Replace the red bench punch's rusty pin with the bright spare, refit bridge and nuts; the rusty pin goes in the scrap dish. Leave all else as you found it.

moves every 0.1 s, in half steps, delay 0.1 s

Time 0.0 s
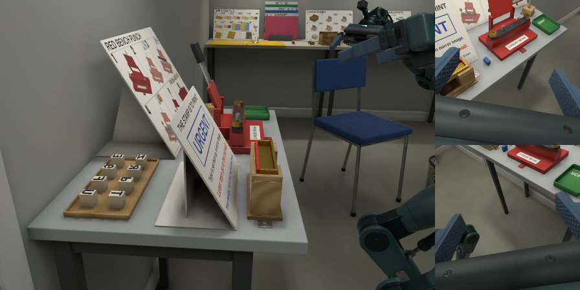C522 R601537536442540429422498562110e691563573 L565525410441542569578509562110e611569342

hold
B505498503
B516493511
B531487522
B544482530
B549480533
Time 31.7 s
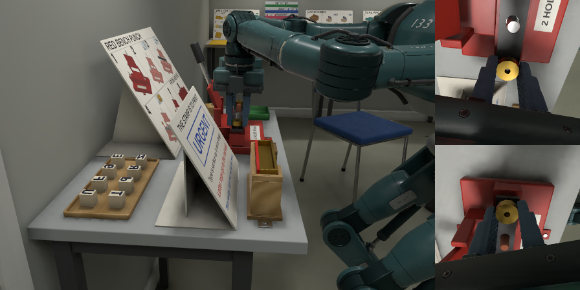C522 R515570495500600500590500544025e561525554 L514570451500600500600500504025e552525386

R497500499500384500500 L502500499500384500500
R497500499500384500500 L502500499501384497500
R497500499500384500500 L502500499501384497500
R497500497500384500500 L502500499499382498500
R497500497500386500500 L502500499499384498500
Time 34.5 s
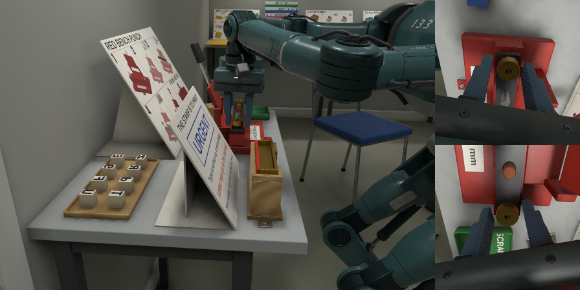C522 R515570495500600500400500497036e561524554 L514570451500600500407500538036e552525386

R501500502500618500500 L500500500500618500500
R500500500498618501500 L500500500500618500500
R500500500498616501500 L500500500500616500500
R500500500500614500500 L500500500500614500500
R500500500500616500500 L500500500501616502500
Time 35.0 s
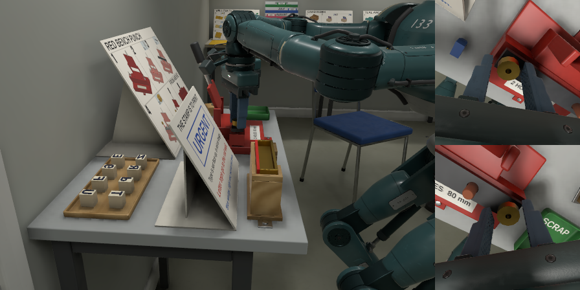C522 R515570495500600500439500579036e561525554 L514570451500600500476500597036e552525386

R500500500500616500500 L500500500501616502500
R500500500500616500500 L500500500500616500500
R500500500500614500500 L500500500500614500500
R500500500500614500500 L500500500500614500500
R500500500500616500500 L500500500501616502500
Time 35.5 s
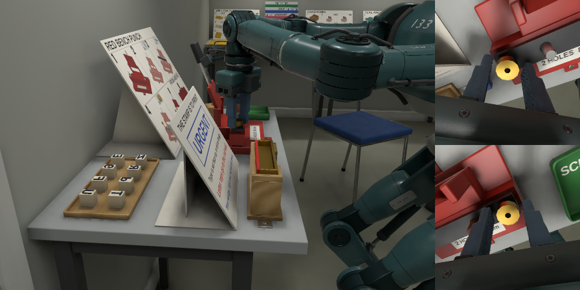C522 R515570495500600500547500588036e561525554 L514570451500600500578500562036e552525386

R498500501500616500500 L500500500500616500500
R500500500500616500500 L500500500500616500500
R500500500500616500500 L500500500500616500500
R500500500500608500500 L500500500500608500500
R500500500500588500481 L500500500500588500481
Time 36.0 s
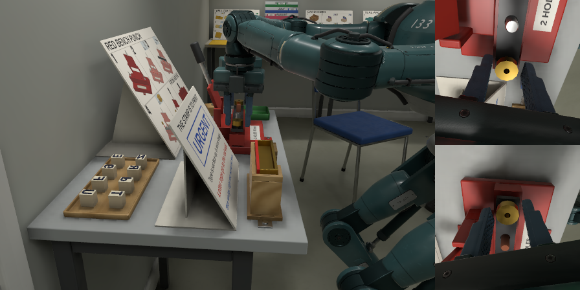C522 R515570495500600500600500504036e561526553 L514570451500600500593500464036e552525386

R500500500500520500500 L500500500500520500500
R500500500500448500500 L500498500500448500500
R500500500500404500500 L501498497500402500500
R500500500500388500500 L501498497500386500500
R500500500500384500500 L501498497499382498500
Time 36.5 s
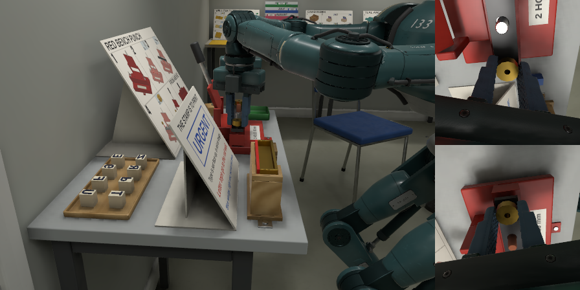C522 R515570495500600500599500514025e561526554 L514570451500600500596500472025e552525386

R500500500500384500490 L501498497499382498490
R500500500500384500500 L501498497499382498500
R500500500500384500500 L503498497499382498500
R500500500500384500500 L504498498499382498500
R500500500500384500500 L504500498501382497500
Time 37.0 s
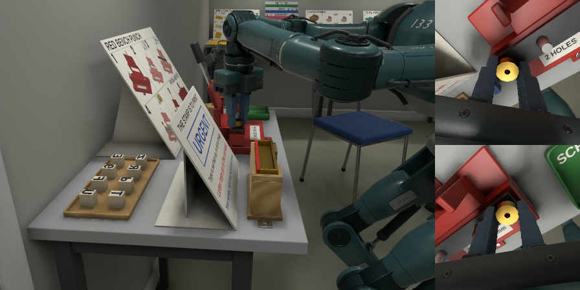C522 R515570495500600500538500593025e561526554 L514570451499600500572500569024e552525386

R500500500500386500500 L504500498501382497500
R499500498500384500500 L504498498501382497500e499494498
R499500498500384500500 L504498498501384497500
R499500498500382500500 L504498498501382497500
R499500498501384502500 L504498498501380497500
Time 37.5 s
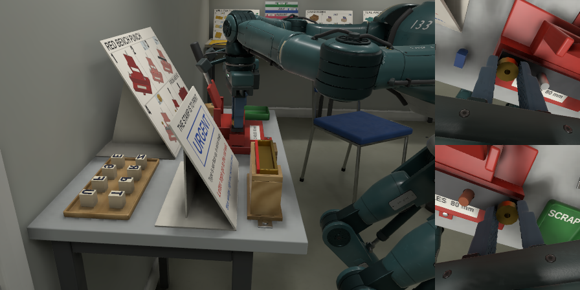C522 R515570495500600500431500572025e561525554 L514570451499600500467500594024e552525386

R499500498501386502500 L503498501501382497500
R499500498500384500500 L503498501501382497500
R499500498500386500500 L503498501500384500500
R501500497500392500500 L502498499500392500500
R501500497500410500511 L502500499501410497511
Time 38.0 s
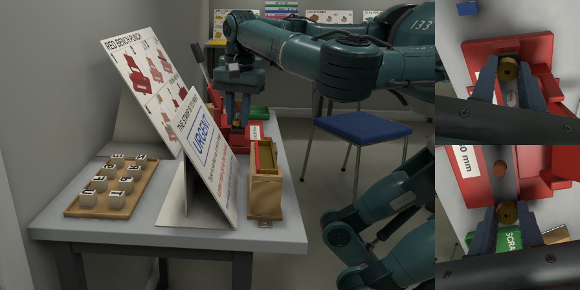C522 R515570495500600500401500488025e561525554 L514570451499600500404500528024e552525386

R501500497500480500500 L502500499502478499500
R501500497500552500500 L502500499500552500500
R500500500500596500500e501496502 L500500500500596500500
R500500500500610500500 L501500502500610500500
R500500500500616500500 L501500502500616500500
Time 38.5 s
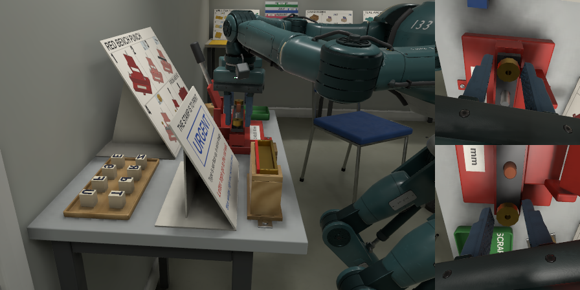C522 R515570495500600500401500488036e561525554 L514570451500600500404500528035e552525386

R500500500500616500500 L500502500500616500500
R500500500500616500500 L500500500501616502500
R500500500500614500500 L500498500501614502500
R500500500500614500500 L499498498501614502500
R500500500501616502500 L500500500500616500500
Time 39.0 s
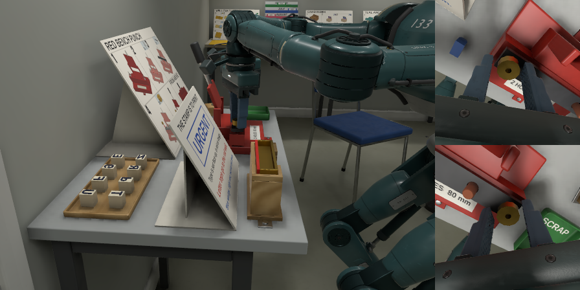C522 R515570495500600500448500585036e561525554 L514570451500600500486500599035e552525386

R500500500500616500500 L500500500500616500500
R500500500500616500500 L500500500500616500500
R501500502500616500500 L500500500501616502500
R500500500500616500500 L500500500501616502500
R500500500500616500500 L500500500500616500500
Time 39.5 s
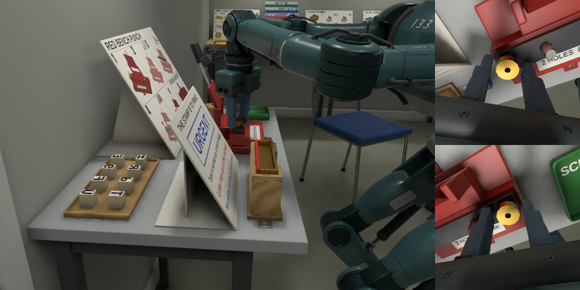C522 R515570495500600500538500593036e561525554 L514570451500600500572500569035e552525386

R500500500500616500500 L500500500500616500500
R500500500500616500500 L500500500500616500500
R500500500500614500500 L500500500501614502500
R500500500500608500500 L500500500501608502500
R500500500500594500500 L500500500500594500500
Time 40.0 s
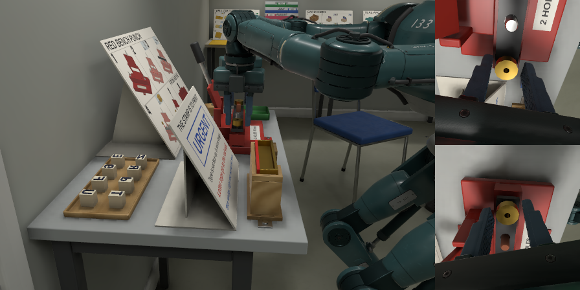C522 R515570495500600500600500504036e561526553 L514570451500600500593500464035e552525386

R500500500500560500500 L500500500500558500500
L500500500500522500500
L500500500500504500500
hold
hold
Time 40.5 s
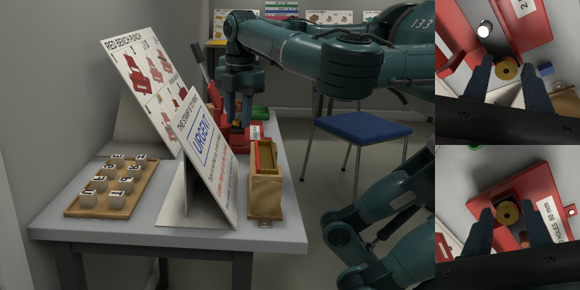C522 R515570495500600500595500469036e561527553 L514570451500600500575500434035e552525386

R500500500500472500479 L500500500500472500479
R500500500500442500500 L500500500500442500500
R500500500500414500500 L500500500500414500500
R500500500500396500500 L501500497499396498500
R500500500500388500500 L501500497499386498500
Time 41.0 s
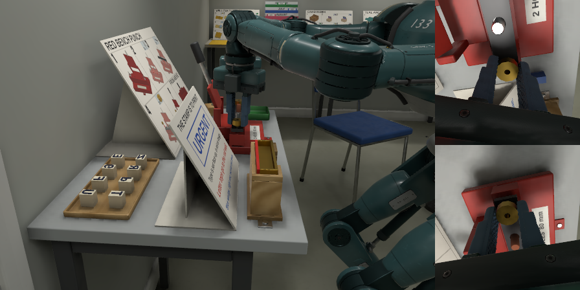C522 R515570495500600500599500515023e561526554 L514570451500600500596501473023e552525386

R500500500500386500500 L501500497499384498500
R500500500500386500500 L501500497499386498500
R500500500500386500500 L503500497499386498500
R500500500500386500500 L503500497499384498500
R500500500500386500500 L503500497501384497500
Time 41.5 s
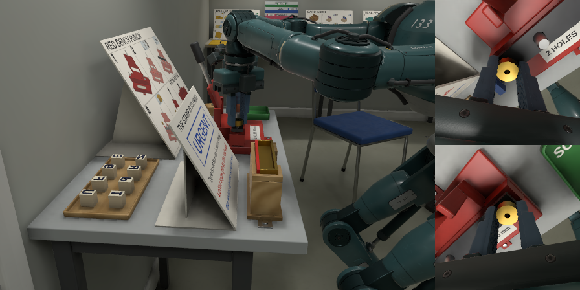C522 R515570495500600500538500592023e561526554 L514570451499600500572501569023e552525386

R500500500500386500500 L504500498501384497500
R500500500500384500500 L504500498501384497500e499494498
R499500498500386500500 L504500498501386497500
R499500498500386500500 L504500498501386497500
R500498500500386500500 L504498498501386497500
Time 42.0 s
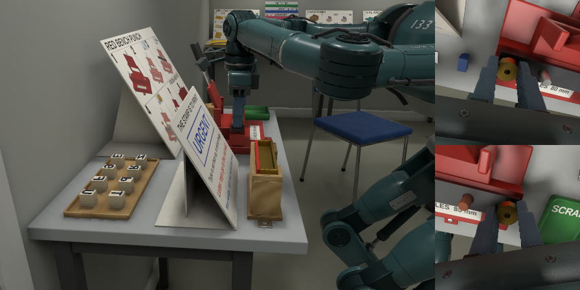C522 R515570495500600500441500581023e561525554 L514570451499600500478500598023e552525386

R500498500500384500500 L504498500501384497500
R500496500500386500500 L503496501502386499500
R501496497500390500500 L503496501500390500500
R501496497500404500500 L503496501499402498500
R500496500500424500500 L503496501501424497500
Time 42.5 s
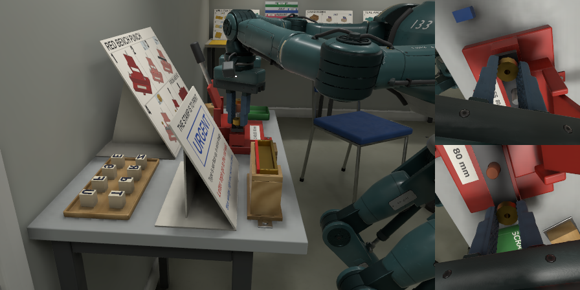C522 R515570495500600500400500502023e561525554 L514569451499600500409499542023e552525386

R500496500500456500500 L502496499502456499500
hold
hold
hold
R500496500 L501496502
R500492500 L501494502
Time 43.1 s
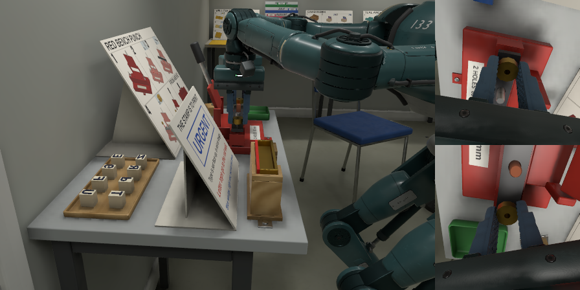C522 R515569495500600500406500467023e561524553 L514569451500600501400500507023e552525386

R502486499 L501488502
R502482499498504501500 L503482501500504500500
R506482499500516500500e501486502 L507482501500514500500
R511486500500530500500e502484504 L511488500500528500500
R515494495500550500500e502494505 L518496501500544500500
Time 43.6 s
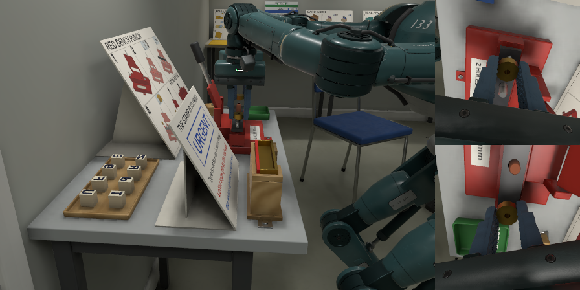C522 R516565495500600500403500474023e561521554 L515565451500600500401500514023e552523386

R522502495500568500500 L523502503500560500500
R526506495500582500500 L529504506500572500500
R528510494500590500500 L531510506500580500500
R528512494500592500500 L530514504500580500500
R526514495500592500500 L526518504500578500500
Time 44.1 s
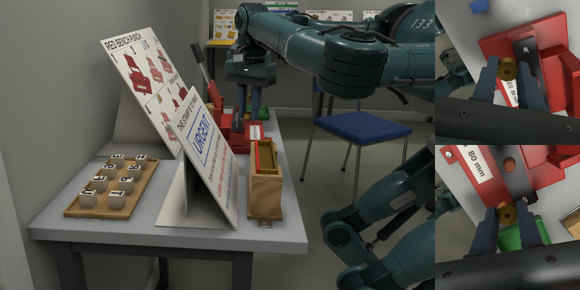C522 R521566493500600500406500533023e562522556 L521566452500600500422500562023e553524384

R523522496500592500500 L521526503500574500500
R518530496500592500500 L514532502500570500500
R510538498500588500500 L507540501500564500500
R504542498498584501500 L503542501500560500500
R502544499498572501500 L500540500500548500500
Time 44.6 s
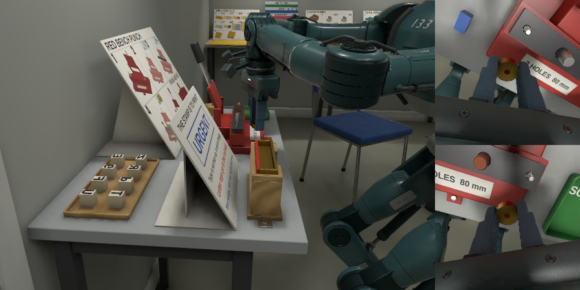C522 R527574492500600500467500594023e563527558 L526575452500600500481500598023e553529383

R502538499500556500500 L500532500501536502500
R500528500500538500500 L500524500501522502500
R499520498500522500500 L500516500500512500500
R500512500 L499508498
R500506500500502500513 L500504500500500500513
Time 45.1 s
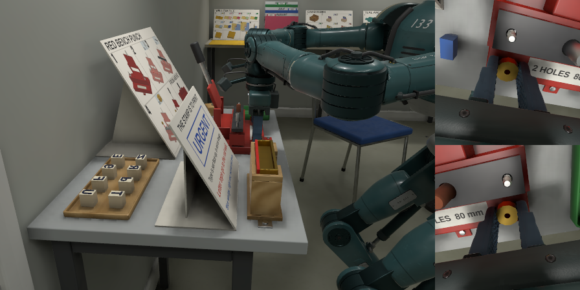C522 R527582492500600500505500600023e563531558 L526582452500600500506500600023e554531382

L500502500
L500500500500500500500
L500500500
hold
hold
R500492500 L500494500
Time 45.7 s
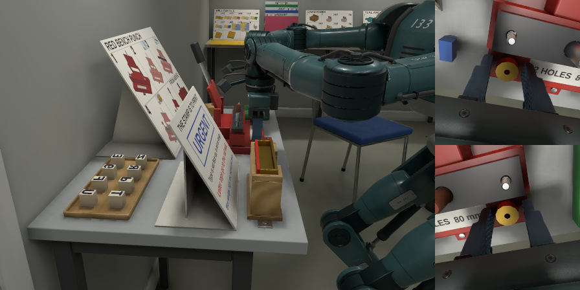C522 R527582492500600500505500600036e563531558 L526582452500600500505500600036e554532382

R500484500 L500484500500502500500
R501474502499498503500 L498472501501508502500
R502466505499494507496 L497462503502516505508
R503460512498486514500 L494454507503532512500
R506458517495478522500 L490448511506548517500
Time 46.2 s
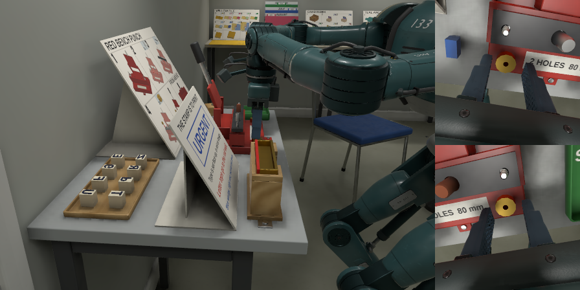C522 R527575493495600499500501600032e564528560 L526575453496600502518499598044e554528382

R508460523494472529500 L484448518510568522500
R510464526491466533500 L480456524513580523500
R510466526492464535500 L479468531517586523500
R510464526492464535500 L475478538522588521500
R510466522493466532500 L476488544525590517500
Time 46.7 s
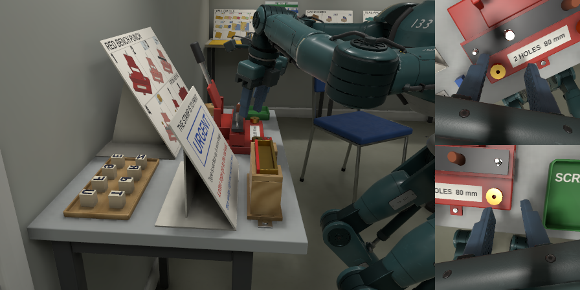C522 R530565500467594487470503595032e575526576 L521564460485596523578497563044e555527378

R509472520493472527500 L475494546526588514500
R507482515496480520500 L478498543525580513500
R504488509497488512500 L481498535523568512500
R502494504498494505500 L486498526518550510500
R501498502499498503500 L492500517511532506500
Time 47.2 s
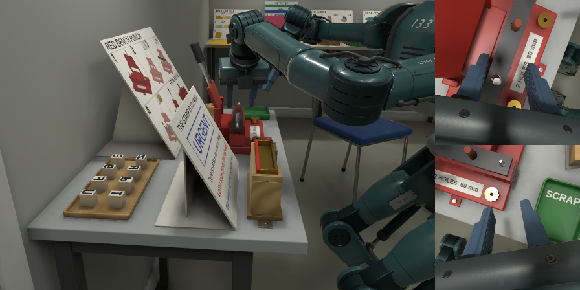C522 R531560503455587477455500589032e583526583 L516563470499588547600498505044e554532381

L497500508505516502500
hold
hold
hold
L499504503
L500510504
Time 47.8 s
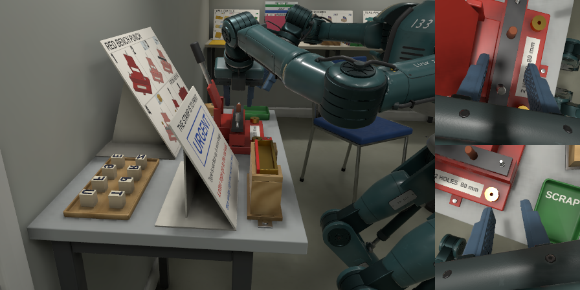C522 R531560503455586477454500589032e583526584 L515563472503586550600500495044e554534383

L501520506
L501526506
L500530509
L500530509
L501526506
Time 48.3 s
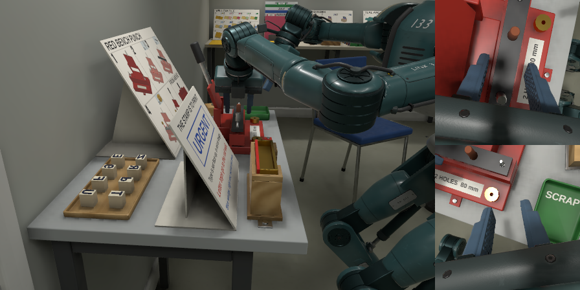C522 R531560503455586477454500589032e583526584 L515570474503587550600500495044e554537384

L500520504
L501512502
L500506500
hold
L500502500500500500471
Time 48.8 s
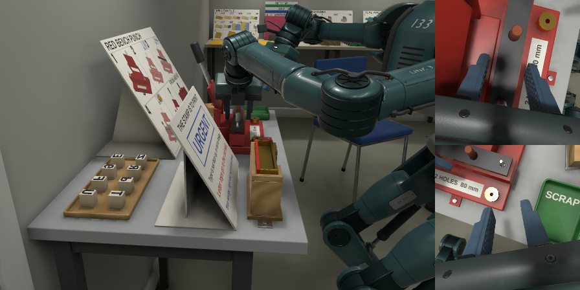C522 R531560503455586477454500589032e583526584 L515573474503586550600500495044e554538384

hold
hold
hold
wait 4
L500496500
L500492500
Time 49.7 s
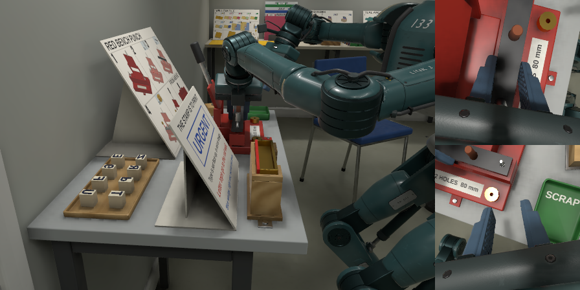C522 R531560503455586477454500589032e583526584 L515573474503586550600500495027e554539384

L500484500
L500480500
L500474500
L500470500
L500468500
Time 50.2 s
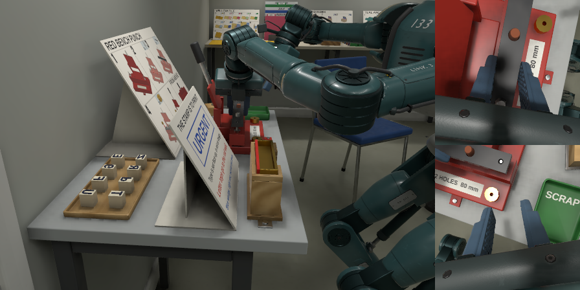C522 R531560503455586477454500589032e583526584 L515568474503587550600500495027e553536384

L500470500
L500472496
L499474487
R496500495e495490498 L498478472
R492502488e491492491 L500484456
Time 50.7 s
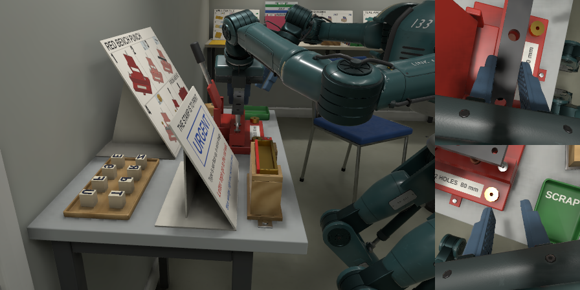C522 R531560503455586477454500589032e583525584 L515561472503587550600500495027e554533383

R484502474 L499490439
R476504462 L499492426
R467508451 L498498418
R461506443 L498498418
R462506445 L497496425
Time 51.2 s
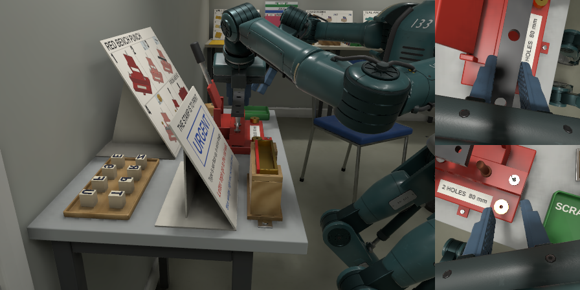C522 R525562494455587477454500589032e574526575 L515559455503586550600500495027e560533370

R467506451 L497496435
R477504464 L499498454
R486502478 L500500471
R493500490 L501498487
hold
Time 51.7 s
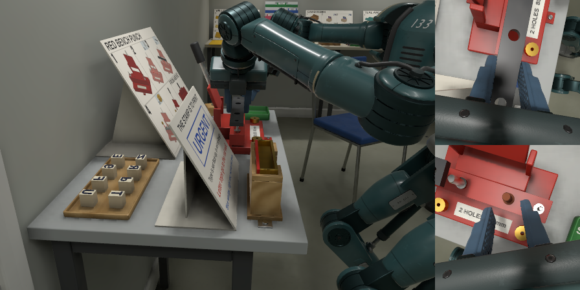C522 R518563485455587478454499589032e568526567 L514558442503586550600500495027e564533364

L500500500
hold
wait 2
R497504499
R495508498
R491516495
